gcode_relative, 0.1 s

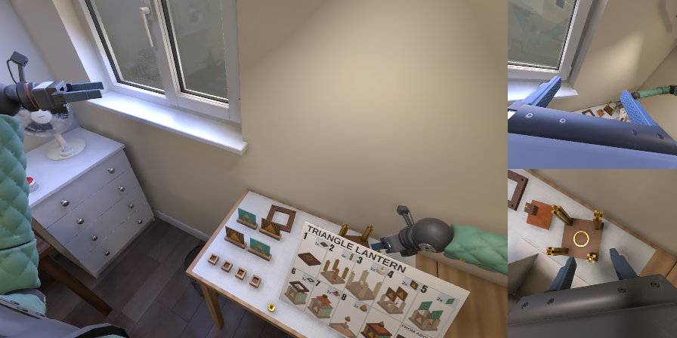R 677 -264 142, 36 22 -91, 57 -82 2, 63. L 586 608 608, 70 -71 -7, -69 -70 19, 110. Base. Camera 140 27 869, 71 23 -67, 31 -95 0

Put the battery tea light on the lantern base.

T1 G91 G1 X-1.1 Y-4.8 Z-4.5 A-1.3 B1.4 C3.3 S63.6
